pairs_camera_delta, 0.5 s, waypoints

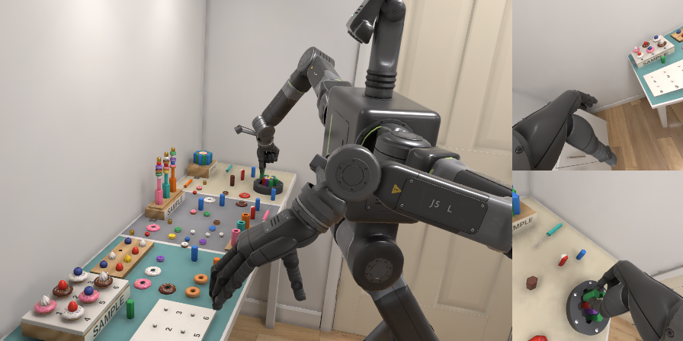R 27 -5 1874, -8 95 31, 28 -28 92, 4, tips 15 32 124, 16 59 126, 7 45 63, -10 42 56, -22 41 51. L 5 175 674, -7 94 33, 99 4 10, 96, tips 15 12 123, 21 -106 124, 4 -106 125, -13 -107 122, -28 -104 102. Base. Camera 1503, 7 -94 -33

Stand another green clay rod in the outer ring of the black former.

R: position x=-2 y=+23 z=+8 rotation rx=+0.1 ry=+0.0 rz=+0.0 grip=-4 thumb thumb_x=+1 thumb_y=+9 thumb_z=-2 index index_x=+2 index_y=-10 index_z=-3 middle middle_x=+0 middle_y=+0 middle_z=+0 ring ring_x=+0 ring_y=+0 ring_z=+0 little little_x=+1 little_y=-1 little_z=+1 | L: position x=+0 y=+0 z=+0 rotation rx=+0.0 ry=+0.0 rz=+0.0 | base forward=+0 left=-1 turn_left=+0.0
